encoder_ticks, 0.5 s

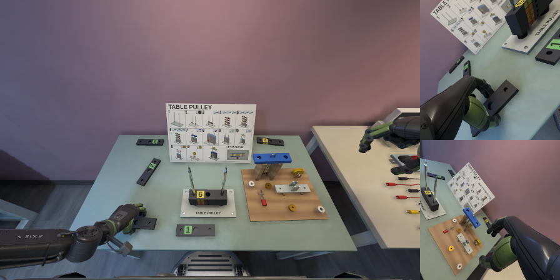R joints 106 109 -79 126 105 -76 -5, 308 -398 397, 1 1 -100, 91 42 1, 53, tips 15 13 124, 23 80 125, 6 81 125, -10 41 66, -22 39 59. L joints 55 75 -124 123 -25 -41 102, 266 289 15, 1 1 -100, -96 28 -1, 48, tips 15 -15 124, 24 -79 126, 6 -77 125, -10 -40 66, -22 -39 60. Torso joints 451. Base. Head 0 49. Camera 98 -1 698, 66 0 -75, 0 -100 0
3250,3285,1146,3482,3242,1185,1990,53,15,13,124,23,80,125,6,81,125,-10,41,66,-22,39,59,2670,2905,636,3446,1763,1586,3208,48,15,-15,124,24,-79,126,6,-77,125,-10,-40,66,-22,-39,60,451,0,0,2048,2049,2601

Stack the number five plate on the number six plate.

3250,3284,1146,3482,3242,1185,1991,53,15,13,124,23,80,125,6,81,125,-10,40,65,-21,39,59,2668,2903,636,3444,1762,1585,3209,24,15,-18,124,23,-70,125,6,-67,125,-10,-40,66,-21,-39,59,451,0,0,2048,2049,2601
